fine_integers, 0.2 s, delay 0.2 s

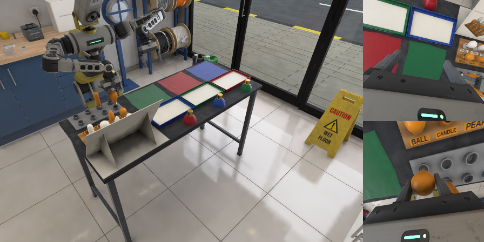R 374 -66 113, 1 0 -100, 1 -100 0, 54. L 418 230 265, 48 0 -88, 1 -100 0, 110. Base. Camera 1624 -572 967, -58 50 -64, 65 76 0
37356,-6593,11280,31393,195,104,5372,41837,22954,26509,30399,111,7798,11000,0,0,0

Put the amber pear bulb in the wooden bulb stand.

37921,-7479,18485,31455,195,-3,4882,41850,22952,26548,30399,109,7813,11000,-17,1,-2
